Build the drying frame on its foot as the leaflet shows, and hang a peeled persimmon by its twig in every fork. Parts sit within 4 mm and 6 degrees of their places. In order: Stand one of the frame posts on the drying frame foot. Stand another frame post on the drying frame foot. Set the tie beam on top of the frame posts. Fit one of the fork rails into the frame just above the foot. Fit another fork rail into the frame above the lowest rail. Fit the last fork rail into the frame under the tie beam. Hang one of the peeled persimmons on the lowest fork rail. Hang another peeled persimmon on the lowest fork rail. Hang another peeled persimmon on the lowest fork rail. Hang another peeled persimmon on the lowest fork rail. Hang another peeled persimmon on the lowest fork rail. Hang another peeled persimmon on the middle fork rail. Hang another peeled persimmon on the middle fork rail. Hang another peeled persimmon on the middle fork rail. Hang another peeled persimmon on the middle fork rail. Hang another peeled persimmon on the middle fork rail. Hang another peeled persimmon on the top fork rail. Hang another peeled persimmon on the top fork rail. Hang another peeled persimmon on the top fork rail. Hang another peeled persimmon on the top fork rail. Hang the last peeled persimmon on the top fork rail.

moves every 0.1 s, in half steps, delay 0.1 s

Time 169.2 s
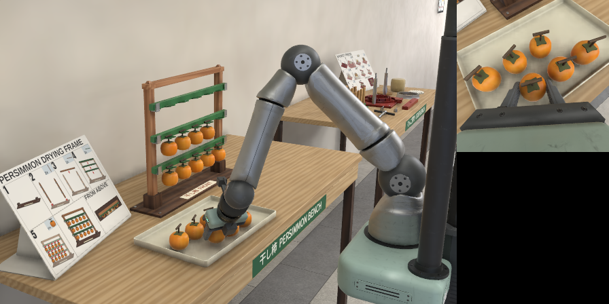C517 R489669604471577558589500545051e546546592

R502428535500498500500
R505446562500496500500
R505464585500494500500
R504472598500492500500
R505476602500492500500e539490534
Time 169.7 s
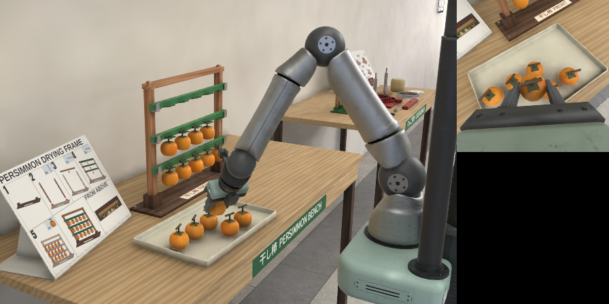C517 R490652619469577556588500548051e563535595

R505478602500492500500
R505478602500492500500
R505478602500492500500
R507478603499492502500
R507478601499492502500
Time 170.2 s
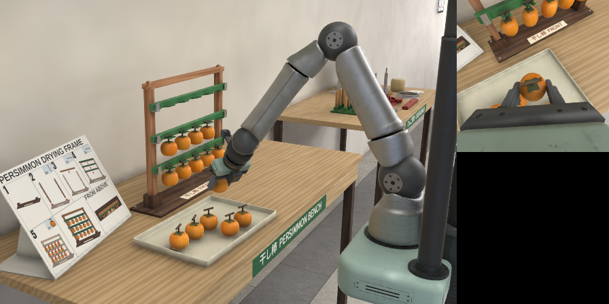C517 R491647645466577554584499554051e569534601

R507478601502492501500
R505478602502492501500
R505478602500492500500
R507476603500492500500
R507476603500492500500
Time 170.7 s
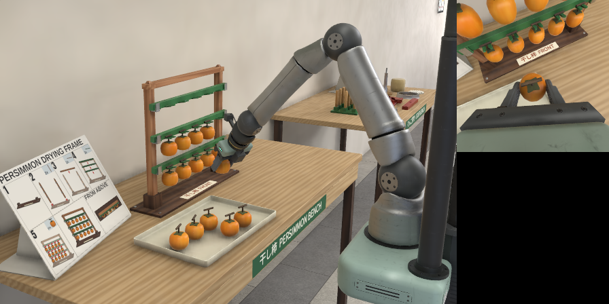C517 R493640676461577551579500561051e576537614

R505476602500492500500e542530577
R505478602502492501500e548538584
R507478603502492501500e547546581
R505478602500492500500
R505478602500492500500
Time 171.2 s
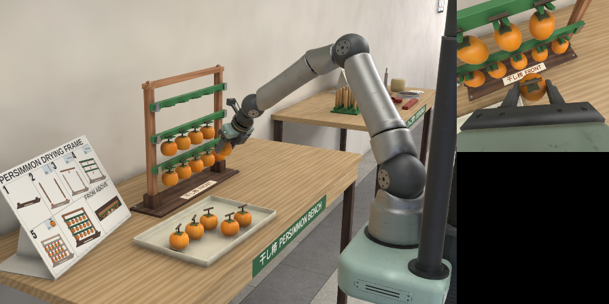C517 R494635702458577548575500566051e586545632

R505478602502490501500
R505476600502490501500
R506478598502492501500
R505480589502494501500
R503486565500496500500
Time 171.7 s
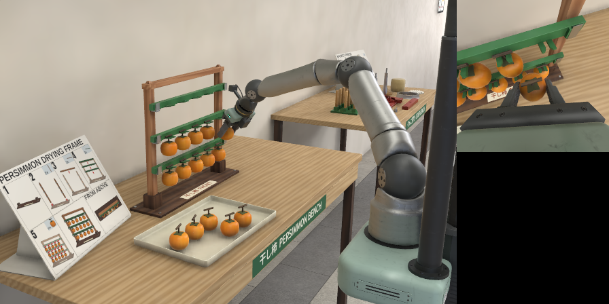C517 R496629730454577544569500572051e592563650

R502492539500496500500
R499496519
R500498506
hold
hold
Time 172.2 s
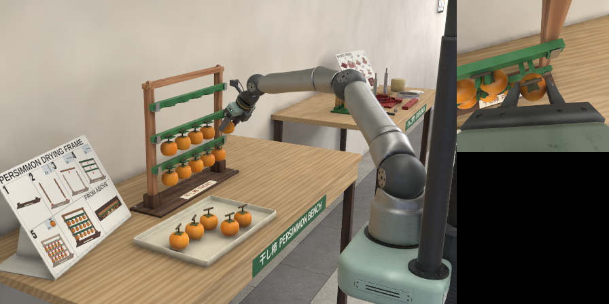C517 R497627740453577543567500574051e591572654

R489500507501500503500
R477502511
R471504515
R471504515502502501500
R474504514
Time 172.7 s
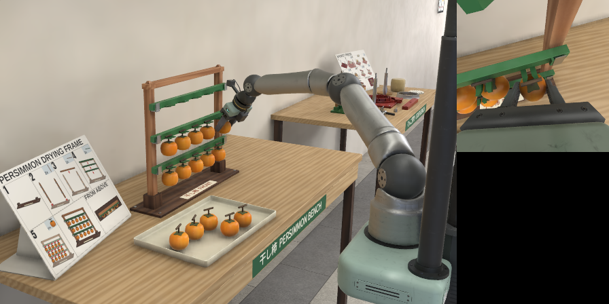C517 R493627743452576543567500574051e586575655

R479504511
R488504508500500500500
R497506503
R500502500
hold
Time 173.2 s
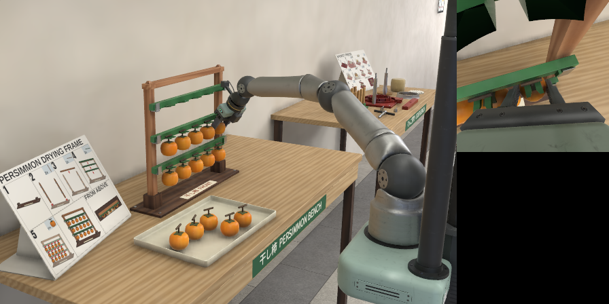C517 R488629745452576544568500574051e580580655

R500500500
hold
R500500500500500500511
hold
hold
hold
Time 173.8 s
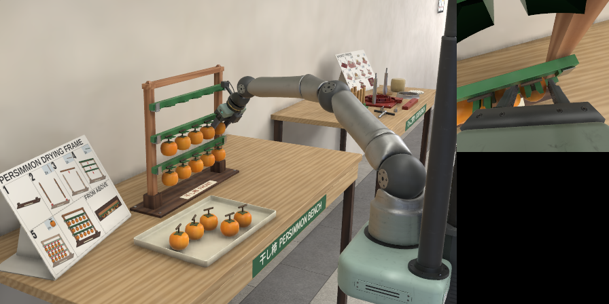C517 R488629745452576544568500574062e580580655

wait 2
R510486491e519488501
R520468480
R532458461
R533466440
R531490422499498497500
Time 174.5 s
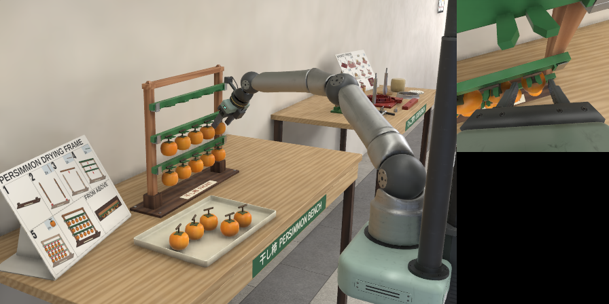C517 R492623740452576544568500574062e587573654

R525516409
R522530401496498499500
R520530401496496499500e526442458
R519530403e517446455
R519530403499498497500e506446449
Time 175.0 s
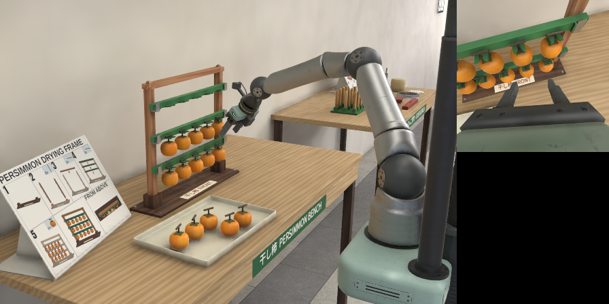C517 R500627713452577542566500575062e599549640

R520530401497496497500e498448444
R517530402e490450441
R517530402e481454435
R514530400499498497500e471456429
R511530402497496497500e460460423
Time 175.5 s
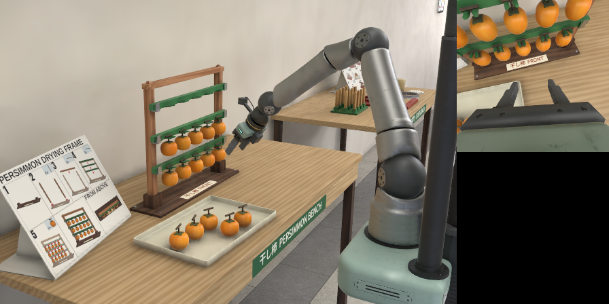C517 R504634688452578541565500576062e596538626

R509530407e453466421
R507522430499498497500e460478436
R503516456e468488454
R503514469e465492457
R503514469e459492449
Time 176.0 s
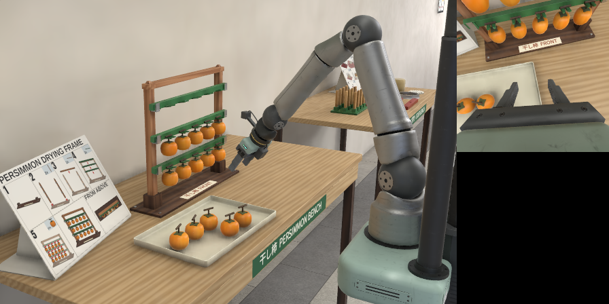C517 R506641667453579539563500578062e585530606

R503510469e458494446
R500508470500498500500e468496454
R501514458499498497500e472498455
R502522437e471498446
R502526420499498497500e473498441
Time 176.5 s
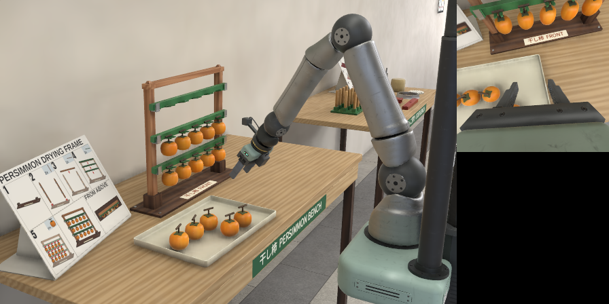C517 R507644658453580537562500578062e575529593

R501528411e471502434
R500532404499498497500
R496534401499496497500
R498534403
R499532406498498499500
